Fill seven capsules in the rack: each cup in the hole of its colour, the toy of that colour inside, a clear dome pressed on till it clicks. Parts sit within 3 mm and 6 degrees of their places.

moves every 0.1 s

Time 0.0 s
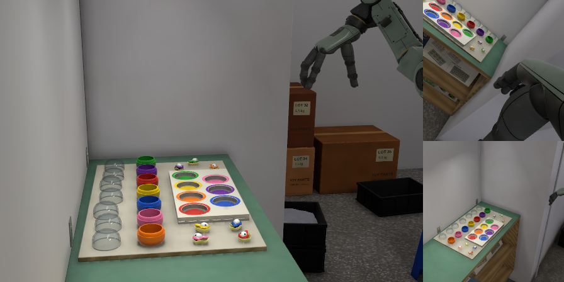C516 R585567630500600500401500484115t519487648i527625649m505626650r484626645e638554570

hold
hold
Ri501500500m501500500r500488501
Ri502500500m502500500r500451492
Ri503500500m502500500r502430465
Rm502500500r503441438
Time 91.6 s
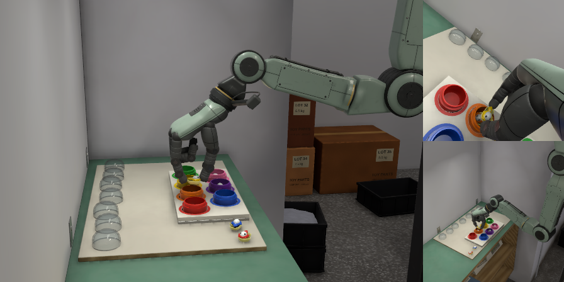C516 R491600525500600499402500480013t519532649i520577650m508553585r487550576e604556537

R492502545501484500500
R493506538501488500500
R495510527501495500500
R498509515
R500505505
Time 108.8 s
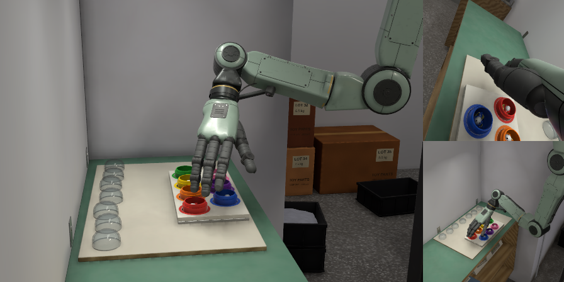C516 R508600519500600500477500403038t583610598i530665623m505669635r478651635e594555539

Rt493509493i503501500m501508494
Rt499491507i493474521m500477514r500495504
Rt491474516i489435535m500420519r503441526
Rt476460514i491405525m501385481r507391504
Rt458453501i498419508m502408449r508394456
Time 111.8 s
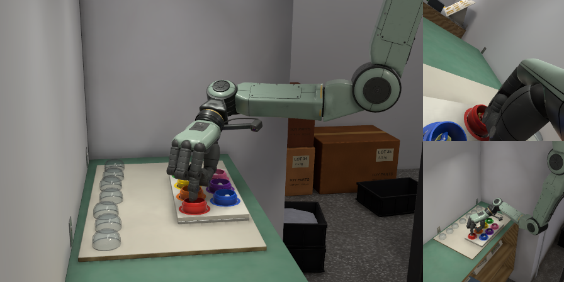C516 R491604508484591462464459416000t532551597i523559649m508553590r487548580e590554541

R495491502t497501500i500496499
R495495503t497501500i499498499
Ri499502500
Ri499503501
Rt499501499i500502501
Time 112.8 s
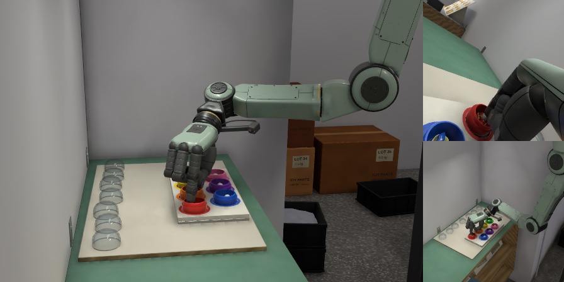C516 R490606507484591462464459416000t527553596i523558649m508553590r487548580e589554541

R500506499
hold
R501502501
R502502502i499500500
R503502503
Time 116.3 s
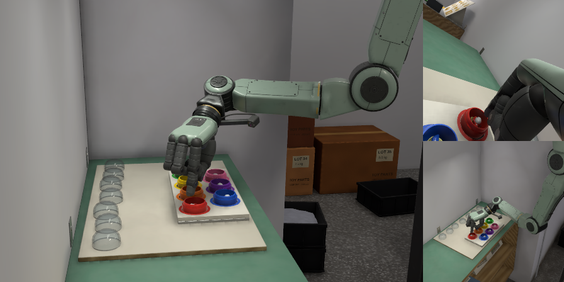C516 R490602509484591462464459416000t527553596i524557649m508553590r487548580e589554541

hold
R500500500
hold
R500500504
R501501512
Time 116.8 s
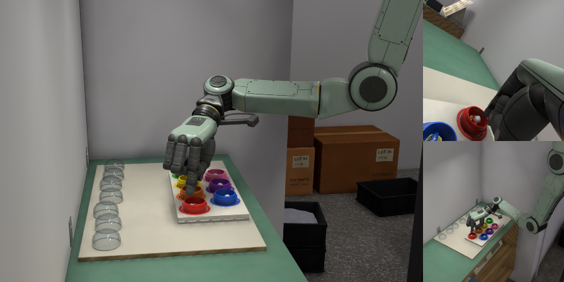C516 R489602510484591462464459416000t527553596i524557649m508553590r487548580e588554542

R501502522
R502504531
R502506531
R501509523
R500509514
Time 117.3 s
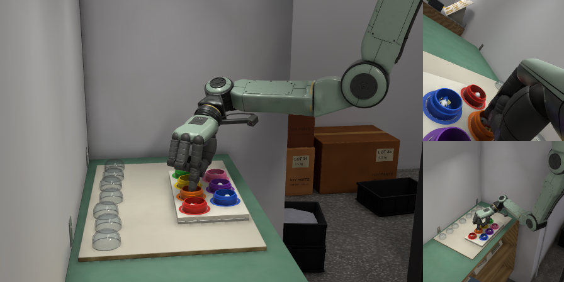C516 R490605523484591462464459416000t527553596i524557649m508553590r487548580e586553545

R500507506
R500504501
Ri499502501
hold
R500502501
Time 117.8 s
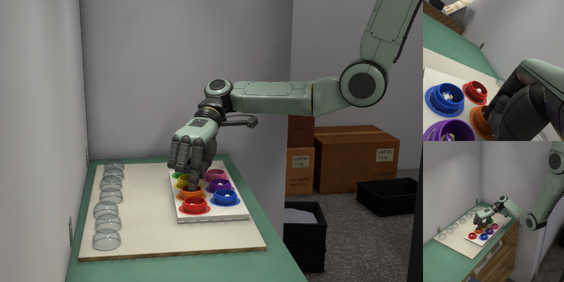C516 R490606525484591462464459416000t527553596i523558649m508553590r487548580e585552546

hold
R500501501
hold
R500500500
R500496500i500499500
R500490499
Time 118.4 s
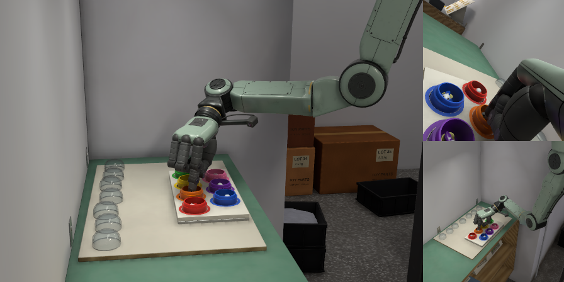C516 R490606526484591462464459416000t527553596i523558649m508553590r487548580e585553546

R498488500
R496491502
R495495502
hold
hold
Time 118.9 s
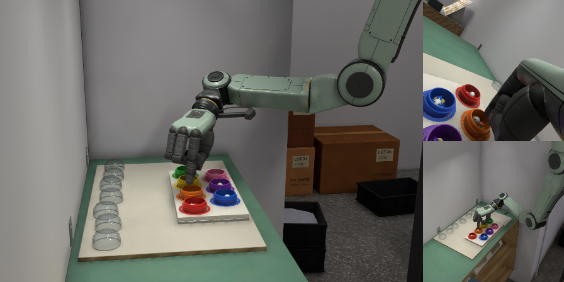C516 R489602526484591462464459416000t527553596i523558649m508553590r487548580e584552546

hold
R508500506
R517501513
R527503521
R532505525
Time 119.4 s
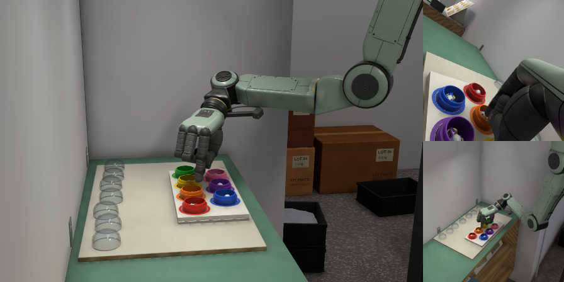C516 R496602532484591462464459416000t527553596i523558649m508553590r487548580e589553546

R528507521
R521509515
R511509508
R504508503
hold
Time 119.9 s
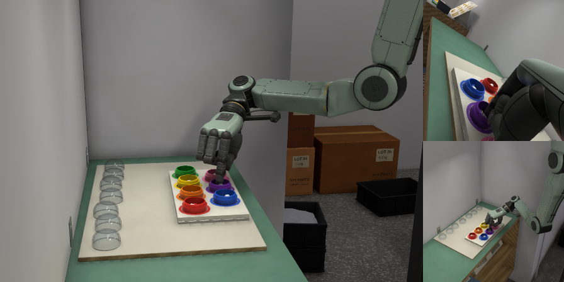C516 R505606539484591462464459416000t527553596i523558649m508553590r487548580e594554546

Ri500499500
hold
hold
R499501499
hold
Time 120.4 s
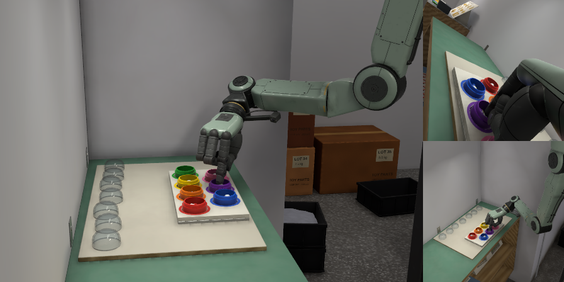C516 R505606539484591462464459416000t527553596i523558649m508553590r487548580e594554546

R500500499
R500498499
R500494499
R499489500
R497489501
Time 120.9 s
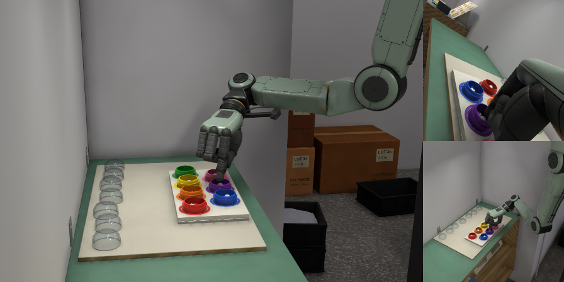C516 R505604539484591462464459416000t527553596i523557649m508553590r487548580e595554546

R494493502
R496497502
hold
R500500500
hold
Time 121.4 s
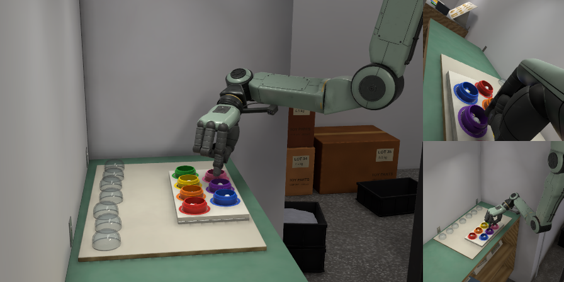C516 R504602539484591462464459416000t527553596i523557649m508553590r487548580e593554547

R501501500
R504507499
R506513499
R504512499
R501508500
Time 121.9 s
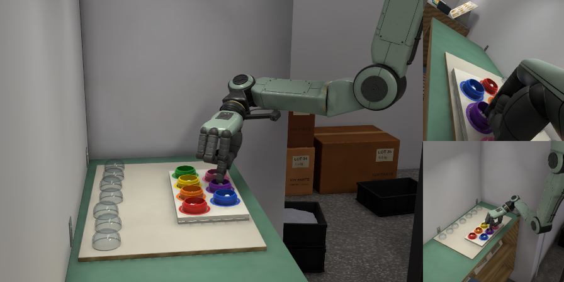C516 R505606539484591462464459416000t527553596i523557649m508553590r487548580e594554546

R500504500
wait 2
R500502499i500501500
hold
R500502499
R500501499i500502501
R500499499
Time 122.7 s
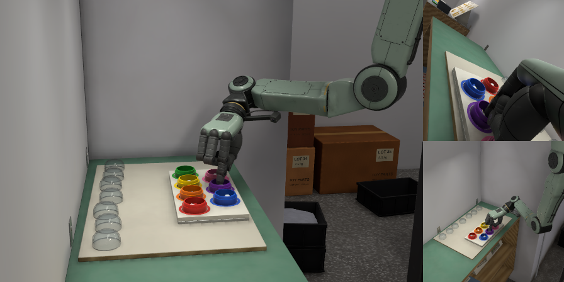C516 R505606539484591462464459416000t527553596i523557649m508553590r487548580e594554546

R500494499
R499489500
R497489501i499500500
R495493502i500499500
R496497502
